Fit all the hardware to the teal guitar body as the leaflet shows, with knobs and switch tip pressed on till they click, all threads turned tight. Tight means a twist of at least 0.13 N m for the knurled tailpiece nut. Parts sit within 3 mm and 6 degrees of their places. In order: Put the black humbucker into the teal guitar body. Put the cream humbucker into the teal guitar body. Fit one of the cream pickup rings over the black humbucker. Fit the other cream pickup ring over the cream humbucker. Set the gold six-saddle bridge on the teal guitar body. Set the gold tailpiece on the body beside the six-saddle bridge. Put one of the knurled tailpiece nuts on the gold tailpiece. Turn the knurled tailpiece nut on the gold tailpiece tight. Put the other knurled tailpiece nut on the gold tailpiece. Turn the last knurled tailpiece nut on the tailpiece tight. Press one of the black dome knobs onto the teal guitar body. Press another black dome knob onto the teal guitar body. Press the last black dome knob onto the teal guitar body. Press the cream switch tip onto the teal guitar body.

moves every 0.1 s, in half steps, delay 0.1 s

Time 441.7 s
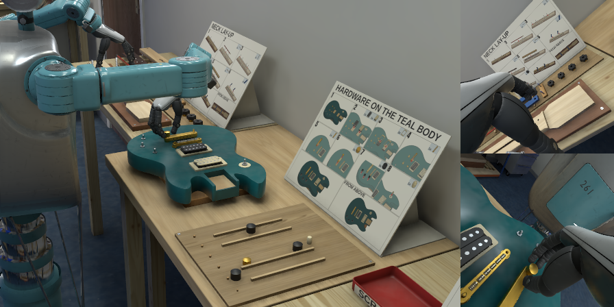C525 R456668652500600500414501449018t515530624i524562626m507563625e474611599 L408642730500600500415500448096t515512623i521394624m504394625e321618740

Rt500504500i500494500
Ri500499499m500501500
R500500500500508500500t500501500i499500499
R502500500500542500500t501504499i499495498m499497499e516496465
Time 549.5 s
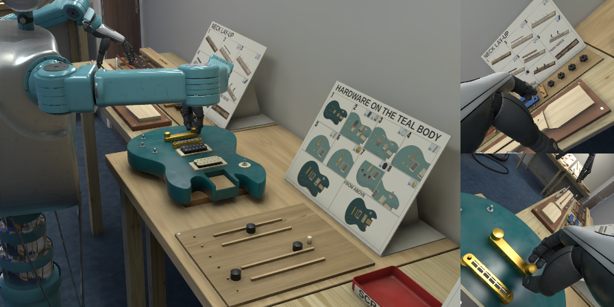C525 R474668660500600499434501575023t515528624i524565625m506566625e481609576 L408642730500600500415500448096t515512623i521394624m504394625e321618740

R500502502500398500500e476520598
R500502502500396500500
R500500502500396498500
R498500502498396496500
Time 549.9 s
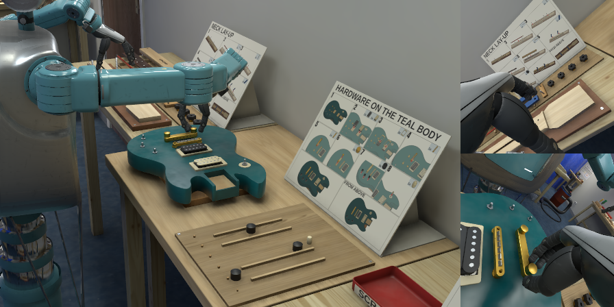C525 R474668661499600501400499510023t515528624i524565625m506566625e475613597 L408642730500600500415500448096t515512623i521394624m504394625e321619740

R498500500498418496500
R500498500498460498500
hold
hold
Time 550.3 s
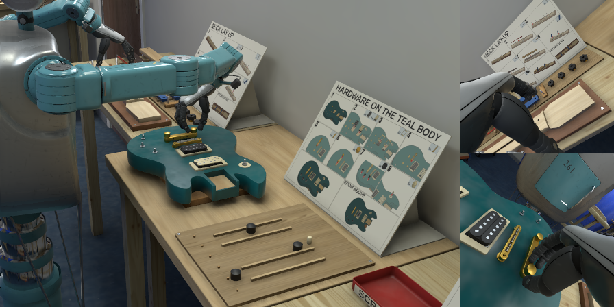C525 R474668661500600500404500473023t515528624i524565625m506566625e468613609 L408642730500600500415500448096t515512623i521394624m504394625e321619740

hold
R500502500t500505500i500495500m500495500
R500504498498500498500
Rt500505500i500495500m500495500
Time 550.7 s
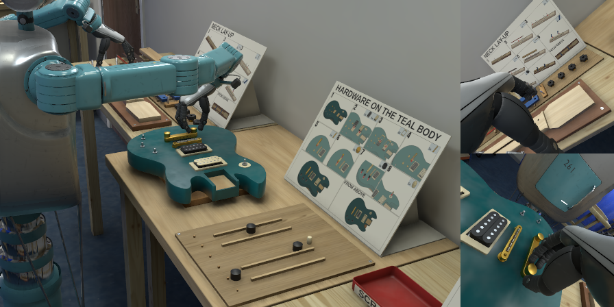C525 R474669661501600499404500473016t515531624i524562625m506562625e468613609 L408642730500600500415500448096t515512623i521394624m504394625e321619740

Rt500504500i500495500m500495500
Rt500504500i500495500m500499500
R500500500500508500500t500501500i500499500e505492492
R502502500502542500500t500505498i499498499m500497498e529494458
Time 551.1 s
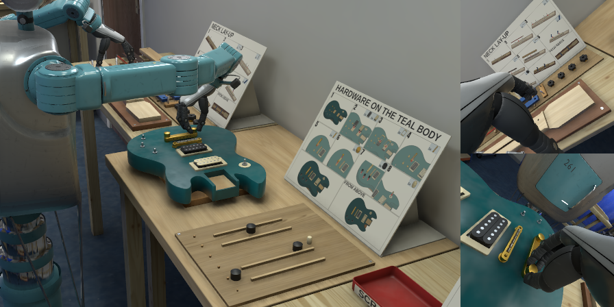C525 R474669661501600499403501474012t515533625i524559626m506560626e468613609 L408642730500600500415500448096t515512623i521394624m504394625e321619740

R502502500502578498500t501510497i499497498m500495498
R502502498500596500500t501510496i499495498m500494497
R502502500500602502500t502510497e545496393
R502500502502604502500m499493497
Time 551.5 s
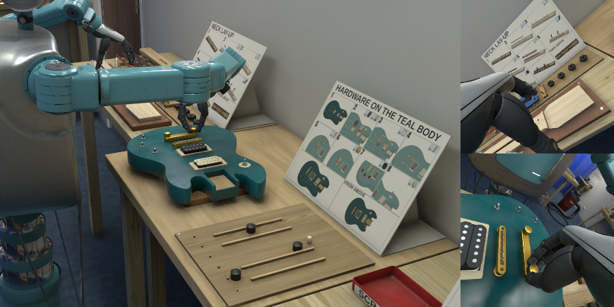C525 R474669660501600498404502529009t513535624i524558625m507560625e476613594 L408642730500600500415500448096t515512623i521394624m504394625e321618740

R502500500502604500500t505509498e527476400
R502500502502604500500
R502500502502600500500e508446433
R504500502504586500500e499432462
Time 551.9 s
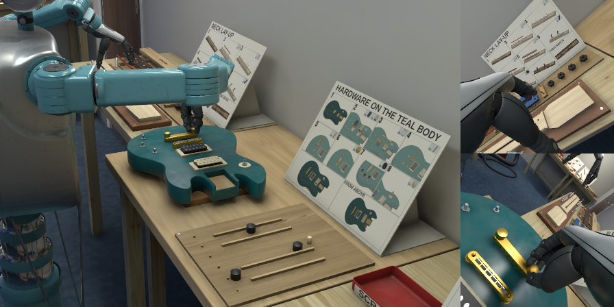C525 R474669660500600497458502590009t514535624i525558625m506560625e481605572 L408642730500600500415500448096t515512623i521394624m504394625e321619740

R502500500502572500500
R502500500502564500500
R502500500500560500500e494468500
R502502498500562500500t507510497e502508496
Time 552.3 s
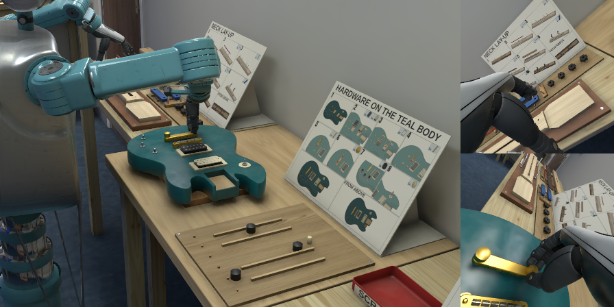C525 R474669660499600499504501600010t511535624i524557625m506562626e480593570 L408642730500600500415500448096t515512623i521394624m504394625e321618740

R502502498500564500500e507536491
R502500500502554500500t509510497i498494498m500495498e506542500
R500498502502530500500m500498499
hold
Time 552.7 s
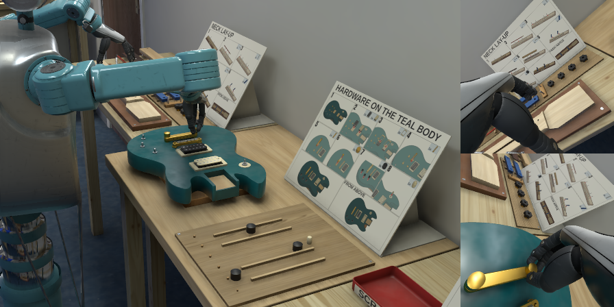C525 R474669660499600500539501592008t512536624i525559625m506558624e481599569 L408642730500600500415500448096t515512623i521394624m504394625e321618740

hold
hold
R500500502500506500500t507517493i497490496m500495498
R500500502500526500500t506523490i497487495m500492497
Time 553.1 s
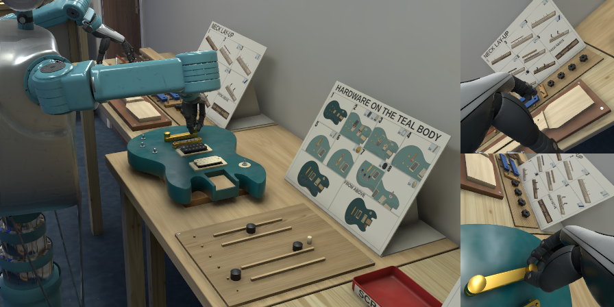C525 R474669660499600500540501592009t516535624i524559625m506558624e481599569 L408642730500600500415500448096t515512623i521394624m504394625e321618740

R500500500500548500500t506524490
R500498502500562500500i497486494m500491496
R502498502500564500500i497486495m500490496
R502500502500564500500e491500551
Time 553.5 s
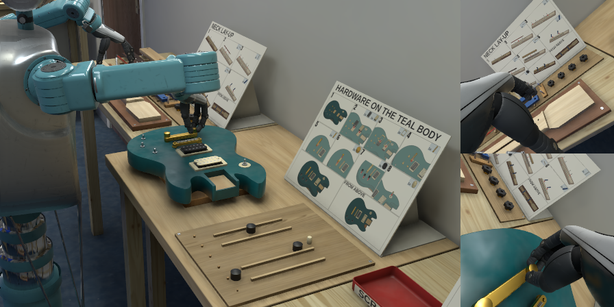C525 R474669660498600500569501572007t514536624i524557625m506559625e481601573 L408642730500600500415500448096t515512623i521394624m504394625e321618740

R502498500498564500500
R502500500498566500500
R502500500500566500500t512525490i496490496m498488495
R502500498500566500500e482504555
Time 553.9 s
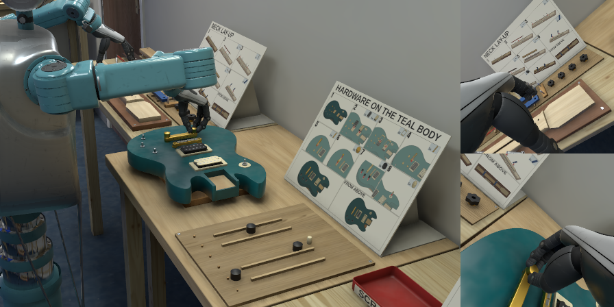C525 R473669661499600501596501528006t508536623i525554624m507560625e478602587 L408642731500600500415500448096t515512623i521394624m504394625e321618740

R502500496498560500500t516524490m498487494
R500498500498538500500t517524490i497488495m500490496
hold
Rt517524490i496486494m500493497
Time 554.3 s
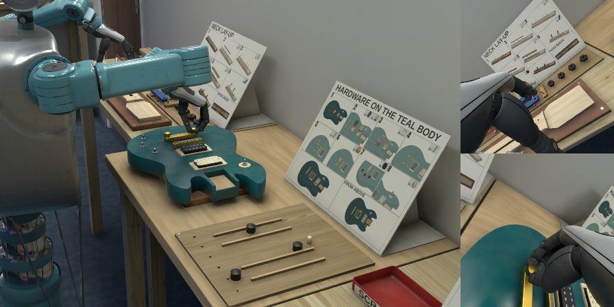C525 R474669660499600501600501499005t509537623i525557625m506556625e476603594 L408642730500600500415500448096t515512623i521394624m504394625e321618740

hold
R500500502t513518493i497489495m500494497
Rt505506498i500496498m500498499
Rt500499500i501500500m501500500
Rt500499500i500501500m500502500
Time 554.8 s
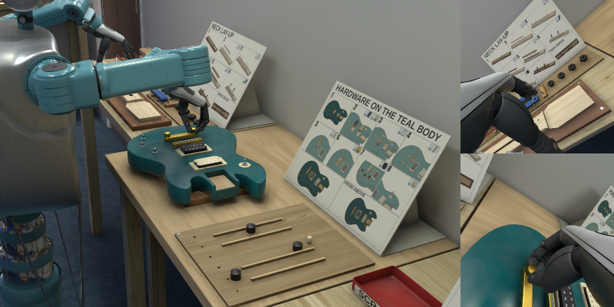C525 R474669660499600501600501500006t509536623i525558625m506556625e476603594 L408642730500600500415500448096t515512623i521394624m504394625e321618740

Rt501499500i500502500m500502500
Rt501498500i500503500m500503500
Rt503495500i500506500m500506500
Rt505492501i499508500m500509500
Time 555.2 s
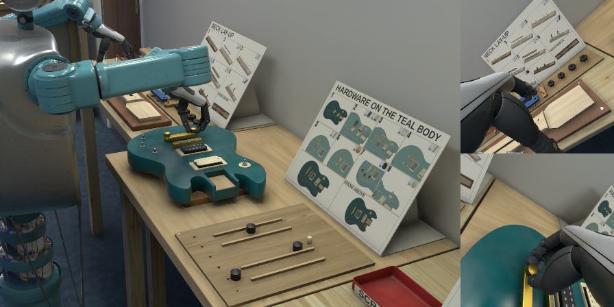C525 R474669660499600501600501500014t509533623i525562625m506560625e476603594 L408642730500600500415500448096t515512623i521394624m504394625e321618740

Rt506493501i499505500m500507500
Rt504497501
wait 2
Rm500499500
hold
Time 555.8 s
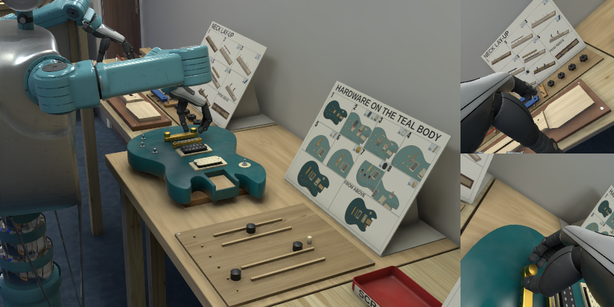C525 R474669660499600501600501500025t514527624i524567625m506567625e476603594 L408642730500600500415500448096t515512623i521394624m504394625e321618740

hold
R500476500
R500450500
R500434500
R500432500
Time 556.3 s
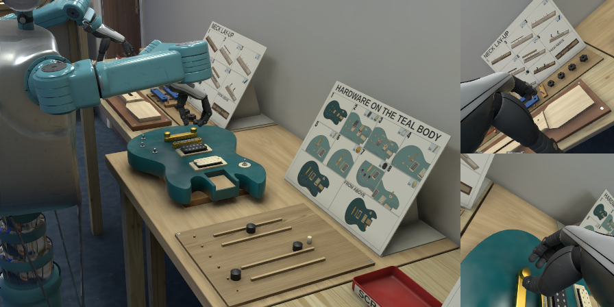C525 R474660660499600501600501500025t514527624i524567625m506566625e476599593 L408642730500600500415500448096t515512623i521394624m504394625e321618740

R500440500
R500454500e496468496
R500476500e496480500
hold
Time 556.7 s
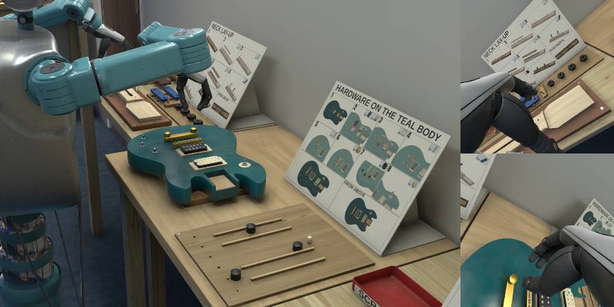C525 R474650660499600501600501500025t514527624i524567625m506566625e475593592 L408642730500600500415500448096t515512623i521394624m504394625e321618740

hold
hold
R500494500e504512496 L500494500
R500478500502500500500e506536498 L498480500e502488498
R500462498e502546498 L498462498e504482498
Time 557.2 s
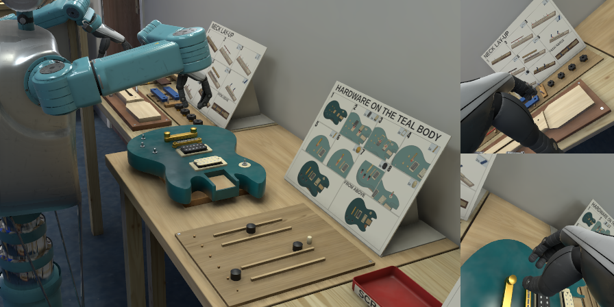C525 R474649660499600501600501500025t514527624i524567625m506566625e476596592 L408641730500600500415500448096t515512623i521394624m504394625e321617740

R500454498e494542502 L500454498e508476497
R500456500e486536505 L500454500e510476497
R500466500e484520505 L500462502e506476496
R500480500e488498501 L502478502e502480494
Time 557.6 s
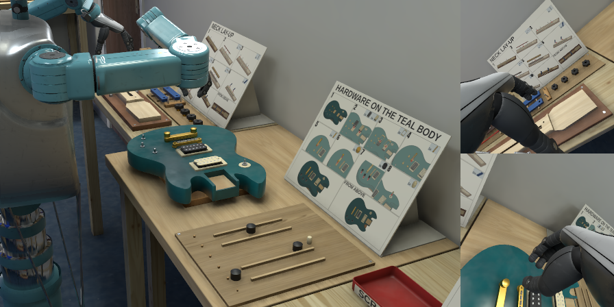C525 R474639660499600502600501500025t515527624i524567625m506566625e474603592 L408632730500600500415500448096t515512623i521394624m504394625e323612739

R500496500e494494500 L502494500
Re498500502
hold
hold
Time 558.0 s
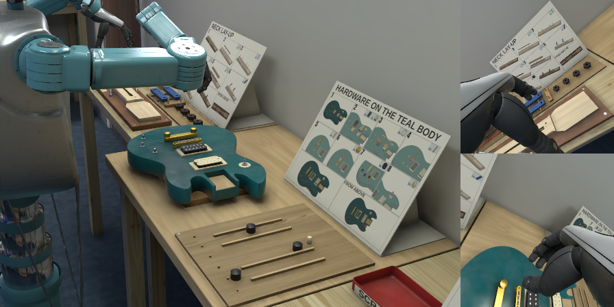C525 R474638660499600501600501500025t515527624i524567625m506566625e473603592 L408630730500600500415500448096t515512623i521394624m504394625e323611739

hold
R504498476500504500500t501495500i500505500m500505500e509490479
R513500449498510500500e517482459
R519500423500514500500e524476434
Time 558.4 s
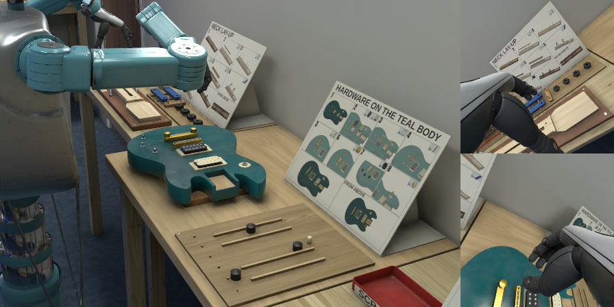C525 R474638657499600501600501498029t515525624i524569625m506569625e475601588 L408630730500600500415500448096t515512623i521394624m504394625e323611739

R520498406500516500500e525466418
R521498396498516500500e520454408
R521500394498518500500e514444403
R521500394498518502500e505446401
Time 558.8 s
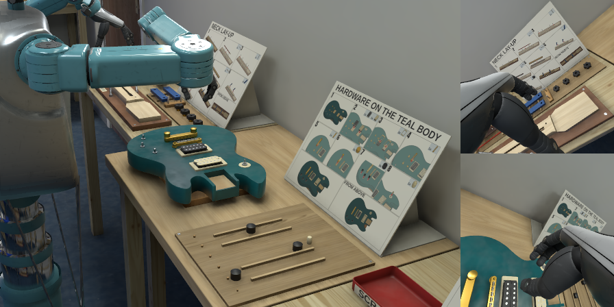C525 R478638637500600501599500486034t515522624i524572625m506571625e478592569 L408630730500600500415500448096t515512623i521394624m504394625e323611739

R523498392498518502500e498470404
R523498392498518500500e493492400
R523500394500518500500e485502401 L500500500
R521500394500518500500
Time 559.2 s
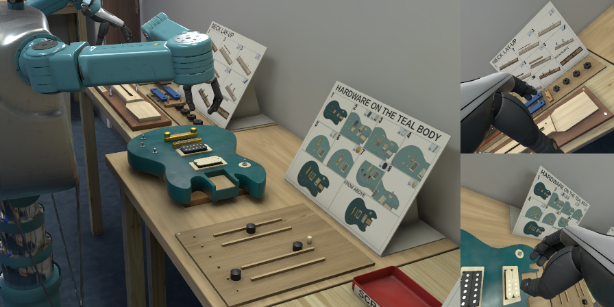C525 R482638614500600501596501473034t515522624i524572625m506571625e476588547 L408630730500600500415500448096t515512623i521394624m504394625e323611739

R521500394498518500500
R523500394498518500500
R523500394498518502500
R521500392498518500500
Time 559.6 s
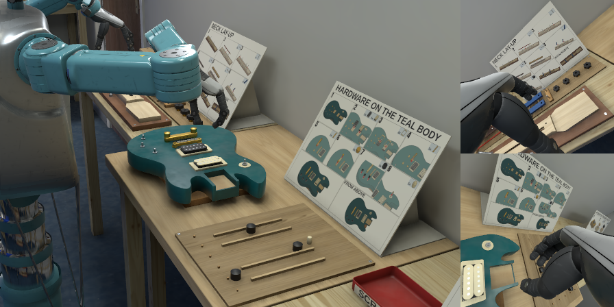C525 R486638594500600501593501462034t515522624i524572625m506571625e471590530 L408630730500600500415500448096t515512623i521394624m504394625e323611739

R521500394498518500500
R521500394498518500500
R523500394498518500500
R523500394500518500500
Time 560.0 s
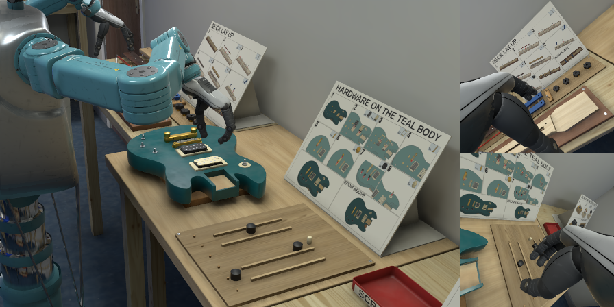C525 R490638568499600501586501449034t515522624i524572625m506571625e453594507 L408630730500600500415500448096t515512623i521394624m504394625e323611739

R523500394500518500500
R521500392498518498500e428518449
R521500392498518498500e433520458
R523500394500518500500e438516466
